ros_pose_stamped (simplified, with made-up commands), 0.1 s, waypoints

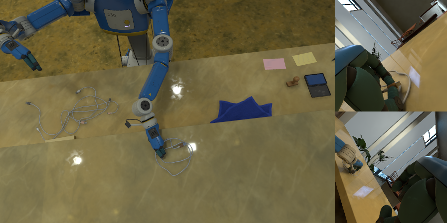R 642 -168 481, 37 39 -84, 45 72 53, 17, tips 17 24 107, 17 70 108, 6 43 74. L 893 317 251, 44 25 -86, -72 -48 -51, 0, tips 18 -36 106, 19 -52 108, 7 -45 63. Base. Camera 1065 407 1226, -36 -7 -93, -9 100 -5
right_pose: {position: {x: 0.6422, y: -0.1678, z: 0.4814}, orientation: {x: 0.280, y: 0.918, z: 0.252, w: 0.126}}
right_gripper: {position: 0.0172}
right_thumb: {thumb_x: 0.0170, thumb_y: 0.0244, thumb_z: 0.1065}
right_index: {index_x: 0.0169, index_y: 0.0699, index_z: 0.1075}
right_middle: {middle_x: 0.0065, middle_y: 0.0431, middle_z: 0.0738}
left_pose: {position: {x: 0.8930, y: 0.3168, z: 0.2515}, orientation: {x: -0.848, y: 0.459, z: -0.140, w: 0.224}}
left_gripper: {position: 0.0000}
left_thumb: {thumb_x: 0.0176, thumb_y: -0.0364, thumb_z: 0.1060}
left_index: {index_x: 0.0189, index_y: -0.0522, index_z: 0.1082}
left_middle: {middle_x: 0.0066, middle_y: -0.0446, middle_z: 0.0631}
base: {forward: 0.0000, left: 0.0000, turn_left: 0.000}

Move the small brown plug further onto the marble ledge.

right_pose: {position: {x: 0.6420, y: -0.1668, z: 0.4818}, orientation: {x: 0.280, y: 0.918, z: 0.251, w: 0.127}}
right_gripper: {position: 0.0170}
right_thumb: {thumb_x: 0.0169, thumb_y: 0.0242, thumb_z: 0.1065}
right_index: {index_x: 0.0168, index_y: 0.0698, index_z: 0.1074}
right_middle: {middle_x: 0.0065, middle_y: 0.0432, middle_z: 0.0738}
left_pose: {position: {x: 0.8900, y: 0.3160, z: 0.2517}, orientation: {x: -0.858, y: 0.443, z: -0.155, w: 0.208}}
left_thumb: {thumb_x: 0.0185, thumb_y: -0.0415, thumb_z: 0.1034}
left_index: {index_x: 0.0201, index_y: -0.0467, index_z: 0.1051}
left_middle: {middle_x: 0.0066, middle_y: -0.0447, middle_z: 0.0630}
base: {forward: 0.0000, left: -0.0006, turn_left: 0.000}
